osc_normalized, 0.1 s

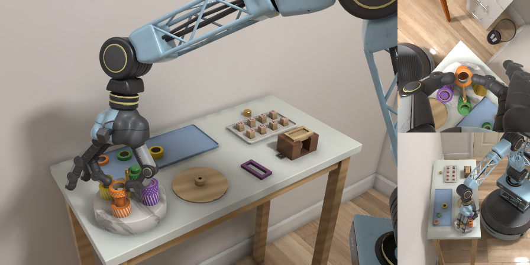R 699 54 115, 6 30 -95, 100 -8 4, 32, tips 0 -29 158, 30 95 176, 0 26 161, -30 95 176. Camera 368 702 676, 19 -83 -52, -98 -22 -1

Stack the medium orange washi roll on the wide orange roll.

[0.000, 0.000, 0.000, 0.000, 0.000, 0.000, 0.77, 0.000, -0.006, 0.006, 0.000, 0.000, 0.000, 0.000, 0.006, 0.006, 0.000, 0.000, 0.000]
